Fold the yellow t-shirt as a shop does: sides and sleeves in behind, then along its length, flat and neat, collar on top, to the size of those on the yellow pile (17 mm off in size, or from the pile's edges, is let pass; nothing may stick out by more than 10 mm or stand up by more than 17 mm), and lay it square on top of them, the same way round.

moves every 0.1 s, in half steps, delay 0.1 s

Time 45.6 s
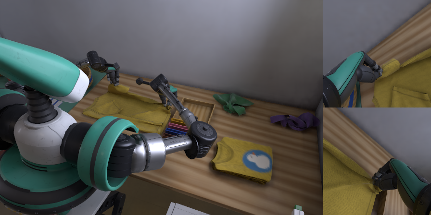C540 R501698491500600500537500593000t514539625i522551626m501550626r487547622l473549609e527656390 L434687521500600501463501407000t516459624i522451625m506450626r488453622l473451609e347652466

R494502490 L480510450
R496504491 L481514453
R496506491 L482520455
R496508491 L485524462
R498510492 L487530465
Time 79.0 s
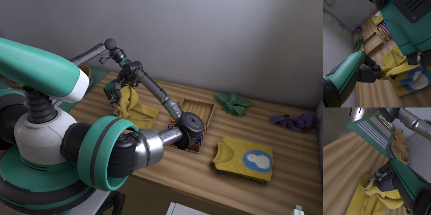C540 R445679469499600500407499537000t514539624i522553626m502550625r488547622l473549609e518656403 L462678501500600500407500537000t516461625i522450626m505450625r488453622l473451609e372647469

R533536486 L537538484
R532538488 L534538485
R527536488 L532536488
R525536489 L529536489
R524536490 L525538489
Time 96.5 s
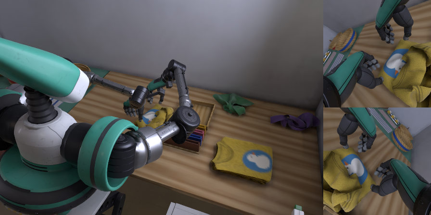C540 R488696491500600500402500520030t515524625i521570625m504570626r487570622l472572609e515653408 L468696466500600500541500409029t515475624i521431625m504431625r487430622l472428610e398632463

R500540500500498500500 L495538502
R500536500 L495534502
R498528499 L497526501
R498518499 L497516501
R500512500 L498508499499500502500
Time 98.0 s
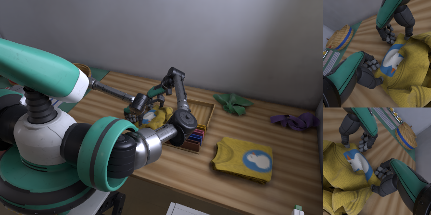C540 R488705491501600501402500519030t515524624i521570625m504570626r487570622l472572609e513657408 L468705467500600500541500409029t515475624i521431626m504431625r487430622l472428610e398637463

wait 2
R503508499t500504500i500495500m500494500r500495500l500495500 L500506500t500495500i500507499m500504500r500506500l500505500
L501506498
R505506498t500504500i500495500m500494500r500495500l501494500 L500506496t500494500i500507500m500504501r500506500l500505500
R505508498t500504500i500494500m500494500r500495500l501494500 L500506496t500494500i500505500m500504500r500506500l500506500
R505508498i500494500m500494500r500495500l500494500 L502506497t500494500i500506500m500505500r500506500l500506500
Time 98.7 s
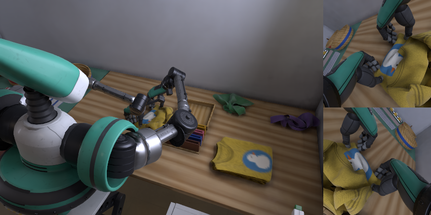C540 R489705491501600501402500519021t514528624i521565626m504563626r487564622l472566609e513657408 L468705466500600500541500409021t515472625i521437626m504435626r487437622l472433610e398637463

R505508498t501504500i500493499m500494499r500495500l500494500 L503506495t500494499i500507499m500506499r500506500l501507499
R507508499i500493499m500494499r500495500l500494500 L501506494t500493499i500508499m500505500r500506500l501507499
R507508499t501504500i500493499m500494499r500495500l500494500 L501506494t500493499i500508499m500505500r500506500l500506500
R507508499t500504500i500494500m500495500r500494500l500494500 Li500508499m500505500r500506500l500504500
R508508498t500504500i500493499m500495500r500494500l500494500 L503506495t500499500i499502499m500506500r500506499l500505500
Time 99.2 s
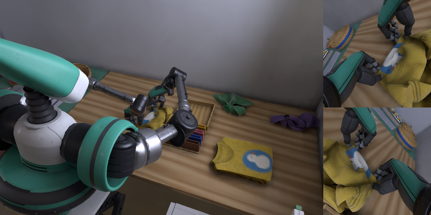C540 R490705491500600501402500519010t515531624i521558626m504555625r487556622l472556610e513657407 L468704465500600500542500409009t515466625i522442627m504442626r487446622l472444609e399637463

R510508499t500505500i500492499m500494500r500494500l500494500 L502506492m500506500r500506499l500505500
R510508499t500505500i500496499m500493499r500494500 L502506492500500500500m500507500l500505500
Rt500506500m500493499 L502508492m500508499l500504500
Rt500509497i499490497m500495497 Lt500492498i500506498m500504497r500499500l500501500
Rt502522492i498482494m501491495 L502506497t501479493i499513496m501507496r500499500
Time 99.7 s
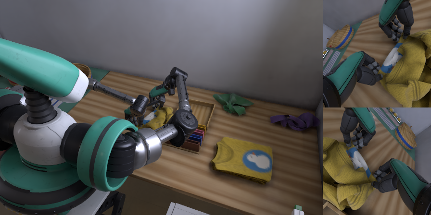C540 R491704491500600501402500519005t515534625i522557627m504552628r487547622l472549610e514657407 L469704464500600501542500409006t516466625i521442626m504448627r487453621l472451609e399637462

Rt504534484i498476490m501487493 L502506497t503467486i499519493m501510494
R507508499t504536482i498475489 Lt504465482i499520491m501512493
Rm502486492 Li499521491r500501500l501501500
Rm504486493 Lm502513494
Ri499475489 Lt504468483
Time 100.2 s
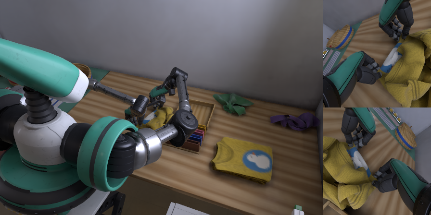C540 R491705491500600501402500519001t515537624i520555627m501551627r487547622l472549610e514657407 L469704464500600501542500409000t516460623i517443626m503448626r487453621l472450609e400638462

Rt504535483m503486493
L499506497
Ri498475489 Lt503467483
R503506499498502499500m499485492 L498504499
R497498501t503535482 L495498502
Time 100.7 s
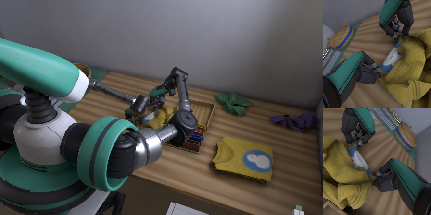C540 R491704491500600501402500519001t517537624i521554627m506552627r487547622l472549610e514657407 L469704464500600501542500409000t517460624i517445626m507448627r487453621l473451609e400637462

R491490504498504499500 L488488505498502503500m498513493
R487480507498504499500 L484480507i502520491
R483474509500504500500 L479476509499504502500
R480470507500504500500 L474472510500504500500i501522490
R476470505500504500500 L472470509498504499500m501504499
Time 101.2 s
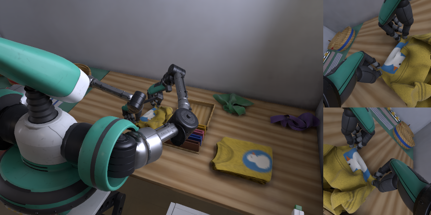C540 R488700492500600499403500522001t517537624i522553627m507552628r487547622l472549610e514656408 L465700466499600500539500408000t519455622i525442627m504458621r487453621l473451609e396635464

R474468506500506500500 L469470510498506499500
R474468506500508500500 L466468511500508500500i496525489
R472468505500508500500 L466468511500508500500e461468512
R472470505500508500500 L464468512500508500500e460456510
R470470504500510500500 L461470512499510502500e457454508
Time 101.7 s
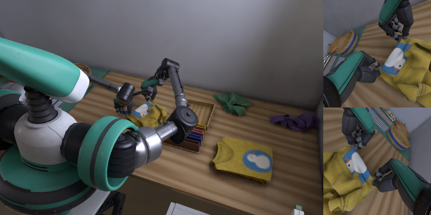C540 R481692494500600499404501528001t517537624i522553626m507553628r487547622l472549610e514654409 L457692469500600499534499406000t517453622i524441627m504460622r487453621l473451609e386630468

R469470503500512500500 L459472511499512502500t503475486e452464508
R469472503500512500500 L461472512500512500500
R471474502500512500500 L460474514500512500500
R471474502500512500500 L460474514500512500500
R472476500500512500500 L464476512499512502500
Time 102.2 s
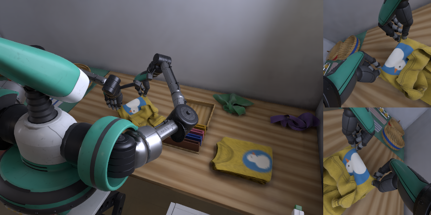C540 R473684494501600499408501539001t517537624i522553626m507553628r487547622l472549610e514652409 L446684473500600500523500403000t516451621i524441627m504459622r487453621l473451609e372621470

R472480500500512500500 L466478511499512502500
R477482501502512501500 L467482509500512500500
R479484500502510501500 L470486508500510500500
R483488497500508500500 L478488506500508500500
L489494503
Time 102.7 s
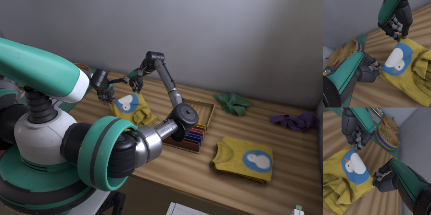C540 R466680495500600500412500548001t516537624i522553626m507553628r487547622l472549610e514652409 L437679475499600500513500401000t516451621i524441627m504459622r487453621l473451609e359619470

R497498501500502500500 L496498500
hold
hold
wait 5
R501492498e498494499 L500492500e498502499
R501480498e492488498 L500480500e496510500
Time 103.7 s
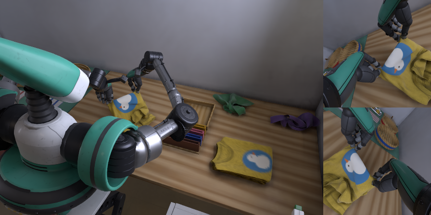C540 R465679495500600499413501549001t516537624i522553626m507553628r487547622l472549610e514651409 L436679476499600500512500401000t516451621i524441627m504459622r487453621l473451609e357618469

R498464499e483480497 L500466500e493510496
R498454499501500498500e479472497 L499456497500502500500e494504494
R498446499e478464499 L499446497e495498493
R501450498e480462498 L501450498501500498500e496494491
R500456500e483462497 L500456500e499488490
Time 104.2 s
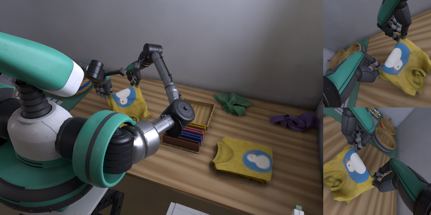C540 R465669494501600500413501549001t516537624i522553626m507553628r487547622l472549610e510645409 L436669475499600500511500401000t516451621i524441627m504459622r487453621l473451609e356619468

R500462500e486464497 L500462500e499484490
R500464500e486464497 L500464500e500484491
R500462500e486462497 L500462500e500482491
R500462500e486462497 L500462500e500480491
R500462500e486462497 L501462498e500482491
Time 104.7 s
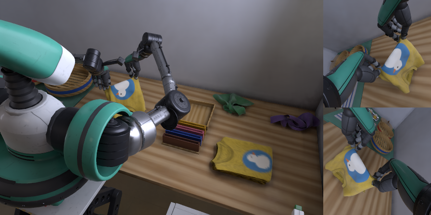C540 R465658494501600500413501549001t516537624i522553626m507553628r487547622l472549610e506635408 L436658476500600500512500401000t516451621i524441627m504459622r487453621l473451609e355615466

R500460500e486462497 L501460498e500484491
R500460500e488462498 L500462500e500482491
R500464500e488464498 L500462500e500484491
R500464500e487464499 L500462500e503488490
R500464500e487464499 L500464500e504494489
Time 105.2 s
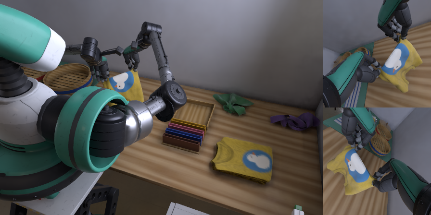C540 R466648494501600500413501549001t516537624i522553626m507553628r487547622l472549610e502625408 L436647476500600500512500401000t516451621i524441627m504459622r487453621l473451609e356611463

R500470500e486468497 L500470500e503498486
R500482500e485478498 L500482500e503510486
Re489492499 Le505518491
hold
hold
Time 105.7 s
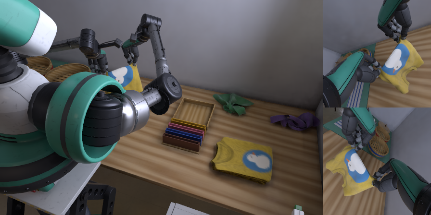C540 R465642494501600500413501549001t516537624i522553626m507553628r487547622l472549610e498618407 L436641476499600499512499401000t516451621i524441627m504459622r487453621l473451609e356611460

hold
hold
hold
hold
hold
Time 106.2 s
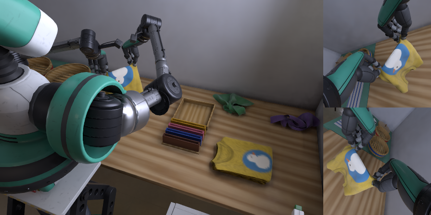C540 R466642495501600500413501549001t516537624i522553626m507553628r487547622l472549610e498619407 L436642476499600500512500401000t516451621i524441627m504459622r487453621l473451609e357612460

hold
R500498500499500502500
hold
R500498500500500500500
hold
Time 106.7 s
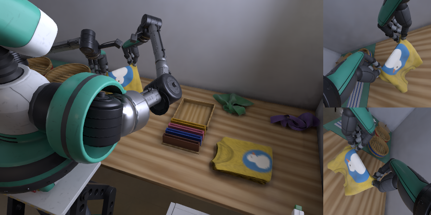C540 R466642495500600499413501549001t516537624i522553626m507553628r487547622l472549610e498619408 L436641476500600500512500401000t516451621i524441627m504459622r487453621l473451609e357612460

hold
hold
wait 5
R503496495502504501500 L502498501502506501500
R506494490503510504500 L503496504502512501500e489488503
R511494485503514502500 L501496503503516499500e482480504
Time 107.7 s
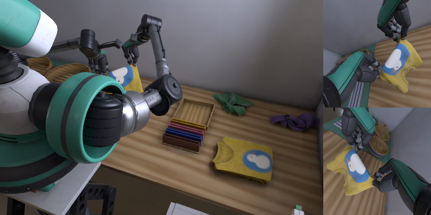C540 R466641494500600500414500551001t516537624i522553626m507553628r487547622l472549610e499619407 L437641476499600500509500400000t516451621i524441627m504459622r487453621l473451609e356612460

R511496485503516502500 L501496503504516500500
R510496483503518502500 L501494503503518502500
R510494483502520501500 L500494504503520502500e481486501
R512494484502520501500 L502494505502522501500
R513494482503522502500 L502494505502522501500
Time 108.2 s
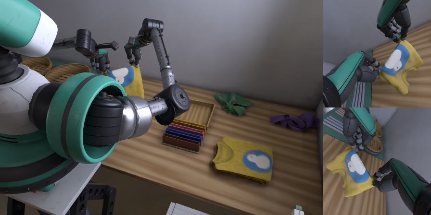C540 R469640490499600503424497565001t516537624i522553626m507553628r487547622l472549610e504624401 L437640477498600504492503400000t516451621i524441627m504459622r487453621l473451609e352608461

R512494479503524502500 L503494506504522500500
R512494479503524502500 L506494506504524500500
R513494477504524500500 L506494506504526500500
R511494476504526500500 L506494506504526500500
R509494475503526502500 L508494507505526498500
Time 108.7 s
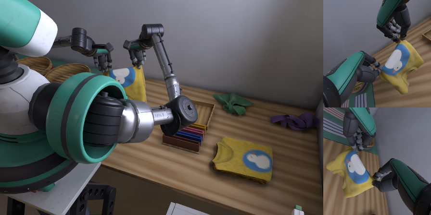C540 R472639485499600508440493580001t515537624i522552626m507553628r487547622l472549610e510629393 L438639479498600507470507405000t516451621i524441627m504459622r487453621l473451609e347606460

R509494475502526501500 L507494508505528498500
R509494475503528499500 L508494507503528499500
R510494474504530500500 L509494508503528499500
R508496473504530500500 L511494509505530498500
R508494473504528497500 L512494507505530498500
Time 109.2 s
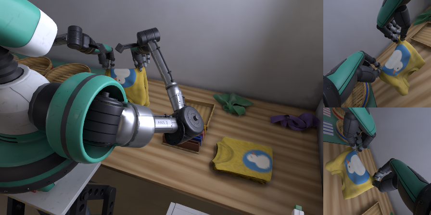C540 R475638478500599512463489592001t515537624i522552626m507554628r487547622l472549610e513633384 L441638482501599511447510416000t516450621i524441627m504459622r487453621l473451609e343606459

R506494473504528497500 L515494506504530497500
R506496473503530499500 L514494508504530497500
R506496473503530499500 L514496508504530497500
R503494474504530497500 L517496507504530497500
R503496474504530497500 L519494506504530497500
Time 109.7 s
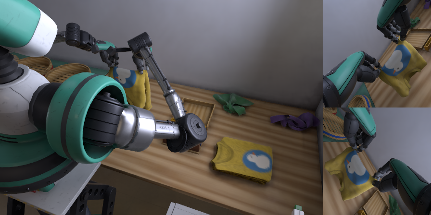C540 R477636471505599514489486598001t514537624i522552626m508554628r487547622l472549610e515635379 L445636484506599515425514435000t516450621i524441627m504459622r487453621l473451609e339605458

R503496474502530497500 L518494505504528497500
R500496475502530497500 L519496504504528497500
R500496475502528497500 L521496503502530497500
R499496477501528498500 L521496503502530497500
R498496478501528498500 L521496503502528497500
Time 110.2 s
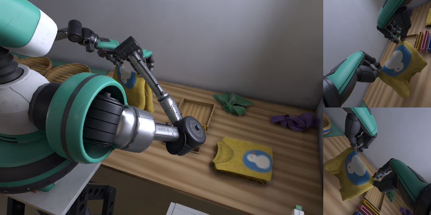C540 R477635464512598515516483597001t514537624i522552626m508554628r487547622l472549610e514637377 L450635485511598515411517458000t515450621i524441627m504459622r487453621l473451609e339605458

R500496479502528497500 L521496503502526497500
R500496479502526497500 L520496502502526497500
R497496480502524497500 L521496500502526497500
R496496482501524498500 L521496500502524497500
R498498483501524498500 L521496500502524497500
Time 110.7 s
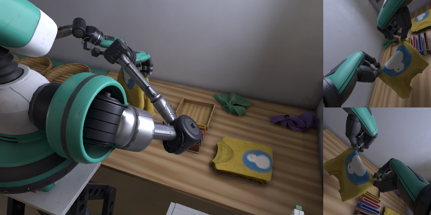C540 R477635459517598514539480590001t513537624i522551626m508554629r487547622l472549610e512638380 L456635486517598513404520482000t515450621i524441627m504459622r487453621l473451609e343606459

R496498486499522497500e500486521 L519498499502522497500
R492496489500518496500e547424526 L517498498502520497500
R497498489499518497500e572380527 L517498498501518498500
R501498487498518499500e560376524 L517498498501516498500
R501500487500516500500e538384522 L517498498501516498500
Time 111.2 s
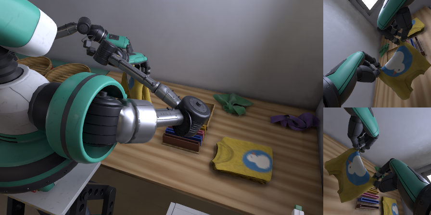C540 R476634455522597511555478581001t512537624i522551626m508554629r487547622l472549610e518625386 L462634486522597511402522500000t515450621i524441627m504459622r487453621l473451609e347607460

R501498489500516500500e524398518 L515496497499516497500
R500498491498516499500e511418518 L513496498499514497500
R499498493498512499500e501448514 L508498498501510498500
hold
hold
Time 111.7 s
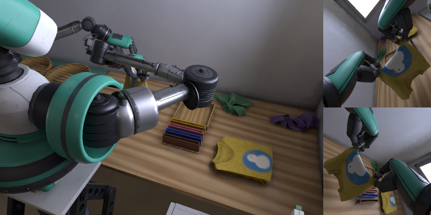C540 R477634453524597509565477573001t512537624i522551626m508555629r487547622l472549610e524602390 L465634485525597509404523512000t515450621i524441627m504459622r487453621l473451609e352608461

hold
hold
hold
L500500500
hold
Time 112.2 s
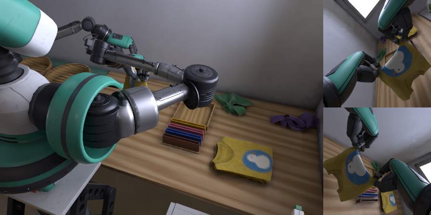C540 R477634453524597508564478573001t512537624i522551626m508555629r487547622l472549610e524601391 L465634485525597509404523512000t515450621i524441627m504459622r487453621l473451609e352608461

hold
hold
hold
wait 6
R500498500 L499498502
R499498502 L496498503 B500500498
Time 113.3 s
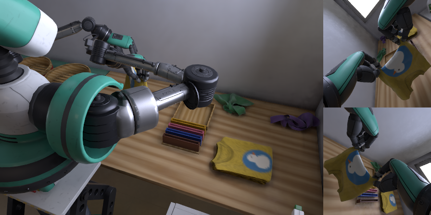C540 R476634453524597508564478573001t512537624i522551626m508555629r487547622l472549610e524601391 L465634485525597509404523512000t515450621i524441627m504459622r487453621l473451609e352608461

R495498504500498500500 L494500503 B500500496
R494500506 L493500505500498500500 B499500495
R493500508500498500500 L489500508500496500500 B499501493
R491500509500496500500 L486498508500496500500 B499501491
R490498510500496500500 L483498509500496500500 B498501490
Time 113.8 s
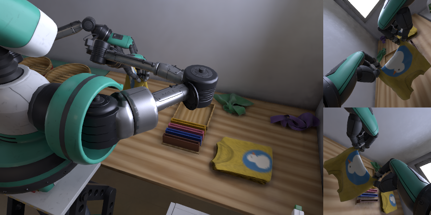C540 R477634453524597508565478573001t512537624i522551626m508555629r487547622l472549610e523601390 L465634485524597509404523512000t515450621i524441627m504459622r487453621l473451609e352608461

R489498512500496500500 L484500512500496500500 B498501489
R488498514502494501500 L482500511500496500500 B498501487
R487500515502494501500 L480500512500494500500 B498500486
R486500517500494500500 L479500513500494500500e482492499 B497501484
R483500518500494500500 L477498517500494500500 B497501483
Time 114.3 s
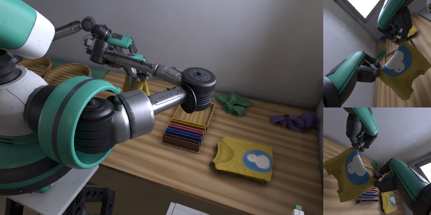C540 R477634453524597509564478573001t512537624i522551626m508555629r487547622l472549610e522601386 L465634485525597508404524512000t515450621i524441627m504459622r487453621l473451609e351608462

R480498519500492500500 L474498518500492500500 B497501482
R479498520500492500500 L471498518500492500500 B497501481
R481498521500492500500 L471500518499492502500 B497502480
R480500523500492500500 L469500519499492502500 B497502479
R477500524500490500500 L468500521500492500500 B497502478
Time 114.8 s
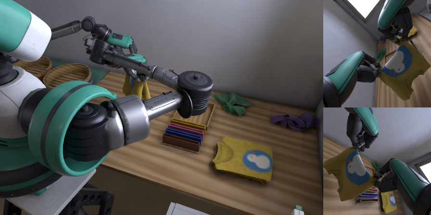C540 R477634453524597508565478573001t512537624i522551626m508555629r487547622l472549610e518601381 L465634485524597508403523512000t515450621i524441627m504459622r487453621l473451609e350607465

R476498526502490501500e487490518 L467500523500490500500 B496501477
R476498526502490501500 L467498523500490500500 B496501477
R477498524500490500500 L468498521500490500500 B496502476
R475500525500490500500 L468498521502490501500 B496502476
R475500527500490500500 L464500523500490500500 B496501475
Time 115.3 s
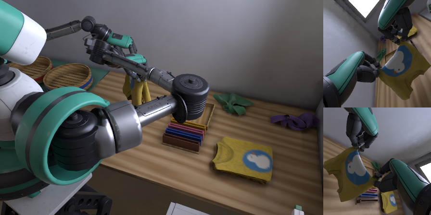C540 R477634453524597508564478573001t512537624i522551626m508555629r487547622l472549610e515600377 L465634485524597508403523512000t515450621i524441627m504459622r487453621l473451609e350607467

R475500527500490500500 L464500523500492500500 B496502475
R476498526502490501500 L467500523500492500500 B496502475
R474498526502490501500 L466498524500490500500 B496502475
R474500526500490500500 L464498523500490500500e464484494 B496501475
R476500526500490500500 L465500522499490502500e469488494 B496502476
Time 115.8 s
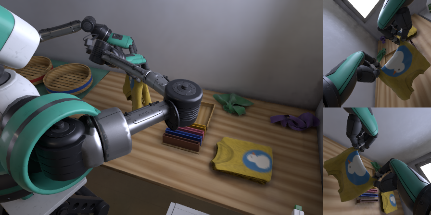C540 R476634453524597509564478573001t512537624i522551626m508555629r487547622l472549610e510600371 L465634485525597509404523512000t515450621i524441627m504459622r487453621l473451609e349606469

R476498526502490501500 L467500523499490502500e467490493 B497502476
R478498527500492500500 L467500523500490500500e470494492 B497502476
R476500526500490500500 L467500523500490500500e470496492 B496501477
R477500524500490500500 L468500521500492500500e472492493 B496501477
R478498522501492498500 L469498519500492500500 B496502478
